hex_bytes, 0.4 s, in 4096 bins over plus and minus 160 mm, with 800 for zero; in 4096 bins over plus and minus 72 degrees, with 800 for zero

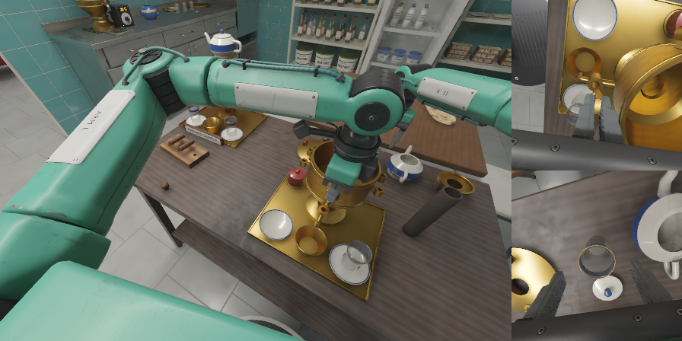R 426 437 572, 0 100 1, 81 1 -58, 80. L 163 348 266, 0 100 0, 52 0 86, 7. Base. Head 15 46. Camera 1278, 0 72 69, 100 0 0

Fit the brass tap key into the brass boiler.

80080080080080080044E8127F7821800800800FFB800800800800800
